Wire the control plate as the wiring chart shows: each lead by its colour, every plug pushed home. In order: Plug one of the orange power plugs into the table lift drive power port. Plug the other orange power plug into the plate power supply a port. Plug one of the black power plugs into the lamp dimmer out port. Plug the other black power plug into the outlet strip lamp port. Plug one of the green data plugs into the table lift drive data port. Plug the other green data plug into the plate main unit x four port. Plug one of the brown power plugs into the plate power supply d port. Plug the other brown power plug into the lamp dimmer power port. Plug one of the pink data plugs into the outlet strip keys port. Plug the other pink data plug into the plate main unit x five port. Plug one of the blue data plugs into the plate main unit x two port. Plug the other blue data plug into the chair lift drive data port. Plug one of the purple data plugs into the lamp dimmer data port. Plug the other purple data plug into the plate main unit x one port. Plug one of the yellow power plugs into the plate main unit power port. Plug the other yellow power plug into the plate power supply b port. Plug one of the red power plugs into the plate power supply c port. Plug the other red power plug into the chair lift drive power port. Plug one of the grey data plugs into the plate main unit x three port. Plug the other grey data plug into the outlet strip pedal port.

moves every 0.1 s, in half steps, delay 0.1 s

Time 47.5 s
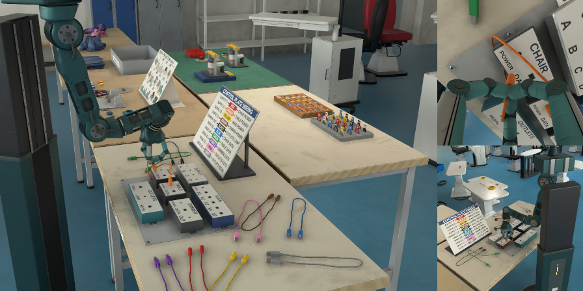C522 R440710718501600500576499435000t500490636i505503635m492505637e396657675

R517484510499510504500t500504497i496498497
R535470520499520506500t500505497m507496495
R557458533499528510500i494497496m508495494
R572456541498536512500t500507496i493496495m509495493
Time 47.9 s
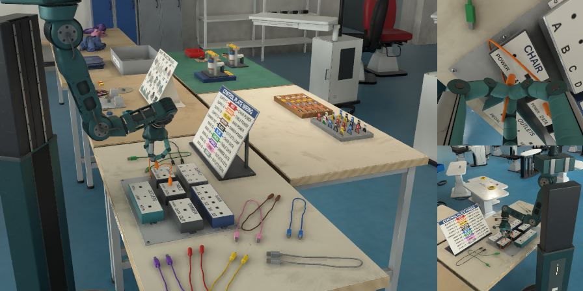C522 R443707720498600499571501430000t500490636i505503635m492505637e400656677

R589468551496546517500
R596488554496554519500t500507495i493496494m510494492
R589512551496554517500
R574532541498550512500t500508494i492495492m511493491
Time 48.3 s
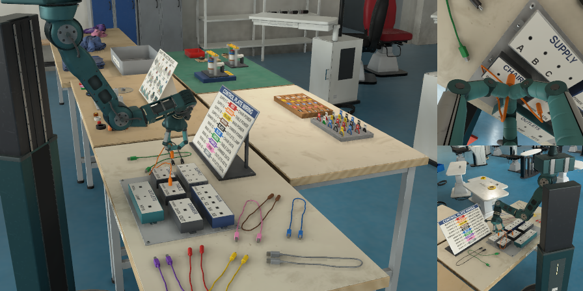C522 R460701730486599499545506411000t500491636i504503636m492505637e418648685

R550540526497538508500t500509494i490494492m512493490
R528536515499528504500i490494491m513493489
R513530506
R502524502
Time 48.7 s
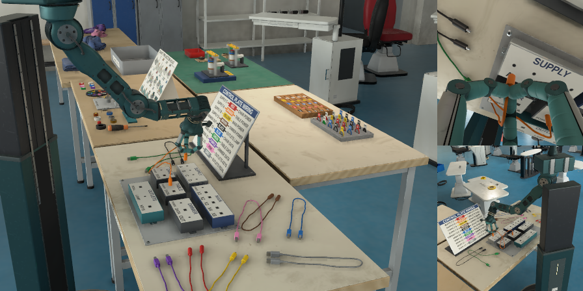C522 R472707737478598502518506402000t500491636i504502636m492505637e429640690

R500512500500500498500t500507496i493496494m510494493
hold
hold
hold
